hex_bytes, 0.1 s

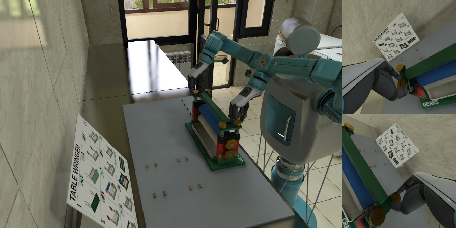R 108 501 1081, 0 100 0, -84 0 -54, 11, tips 15 29 124, 15 66 125, 6 44 66. L 241 500 805, 1 100 0, 85 -1 53, 11, tips 15 -28 124, 15 -66 125, 7 -44 65. Base. Camera 713, -1 50 87, 100 2 0

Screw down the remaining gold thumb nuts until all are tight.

7FA8017FC7FF80C987FFF8008008008008008008008007F48028068008027FB982FFF800800800800800800800800800800800800
